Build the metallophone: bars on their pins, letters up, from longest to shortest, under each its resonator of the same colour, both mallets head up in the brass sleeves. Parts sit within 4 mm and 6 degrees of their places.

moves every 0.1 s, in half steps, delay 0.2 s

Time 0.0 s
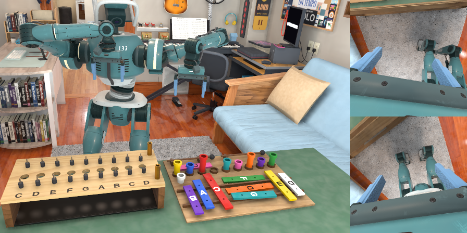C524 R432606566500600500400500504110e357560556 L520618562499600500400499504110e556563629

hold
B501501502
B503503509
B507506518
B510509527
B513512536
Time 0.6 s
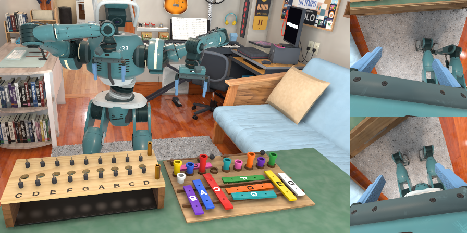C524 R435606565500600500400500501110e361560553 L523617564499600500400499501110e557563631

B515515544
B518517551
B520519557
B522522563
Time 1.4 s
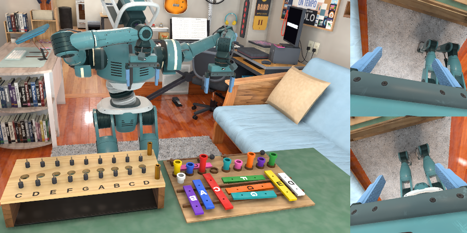C524 R477606555500600501405500467110e411560520 L561618584499600500405499468110e570563659

B527527579
B527528579
B527527578
B526527577
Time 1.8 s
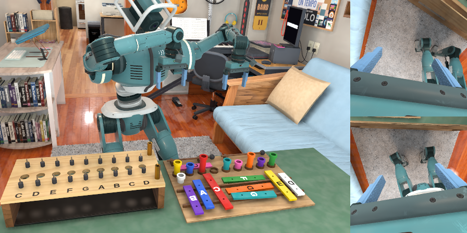C524 R508606558500600501416500445110e452560508 L582618606499600500416499446110e572563681

B525525574
B524524569
B522522564
B521520559
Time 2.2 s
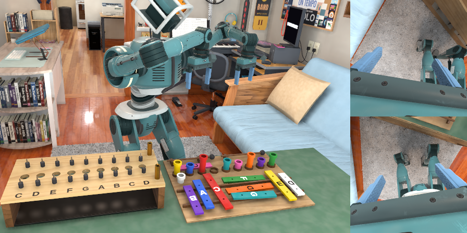C524 R535606567500600500431500428110e493560506 L596618631499600500431499428110e570563702

B519518553
B516515545
B513512537
B510510529
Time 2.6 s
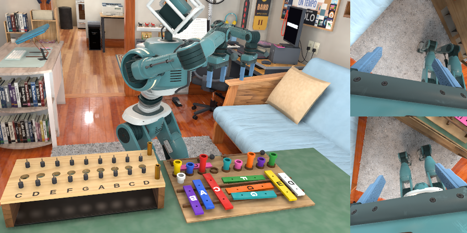C524 R553606578499600500444500417110e522560510 L603618651499600499444499417110e565563717

B507507521
B504504512
hold
hold
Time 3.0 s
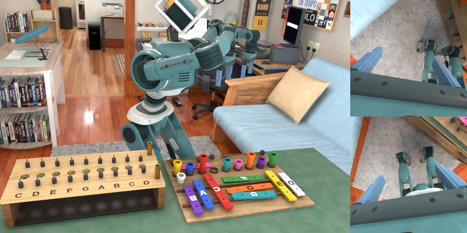C524 R560606583499600500450500414110e533560513 L605618660499600499449499414110e562563722

hold
hold
hold
R500496500 L500496500
R500484500e500484500 L500484500e500484500
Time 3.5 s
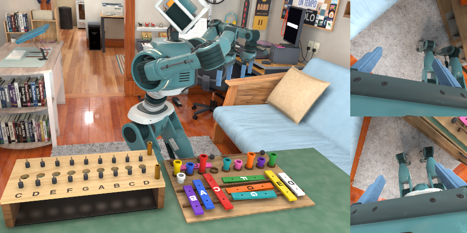C524 R560606583500600500450500414110e533560513 L604618660499600500449499414110e562563722

R500470500e500468500 L500470500e500468500
R500460500e500460500 L500460500e500460500
R500462500e500462500 L500462500e500460500
R500472500e500470500 L500472500e500468500
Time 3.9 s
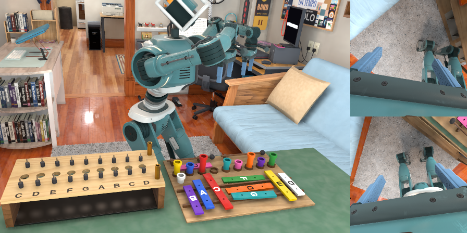C524 R560600583500600500450500414110e533554513 L604611660499600500449499414110e562557722

hold
hold
hold
R500498500
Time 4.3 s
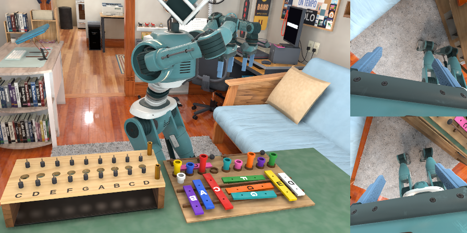C524 R560596583500600500450500414110e533551513 L604608660499600500449499414110e562553722

R500498500 L500498500
R499494498500502500460
R498478494500506500460
R495470483500512500460
R488498462500522500460
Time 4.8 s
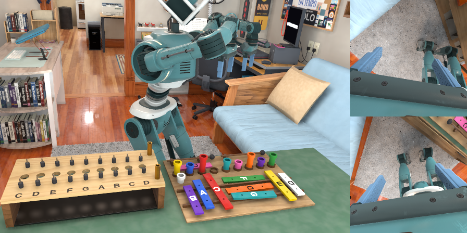C524 R560595583499600500449500414102e532550513 L604608660499600500449499414110e562553722

R482532442500532500460
R479546435500536500463
R479546435500536500500
R480546437500536500500
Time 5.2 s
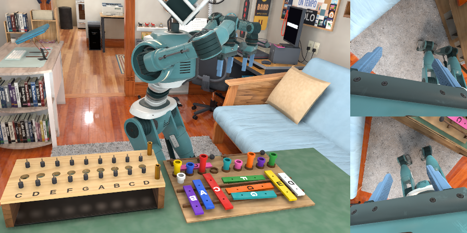C524 R557597573500600500433500426066e525552503 L604608660499600500449499414110e562553722

R480546437500536500500e447522453
R480546437500536500500e444520456
R481546434498536501500
R481546434498536501500
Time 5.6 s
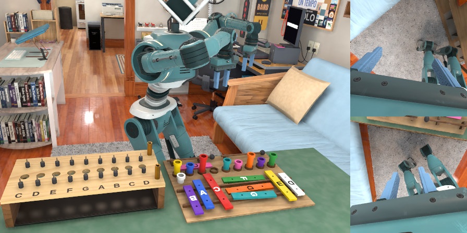C524 R552607559500600501415500447043e513558492 L604608660499600499449499414110e562553722

R480544437500536500500
R480544437500536500500
R479546435500536500500
R479546435500536500500
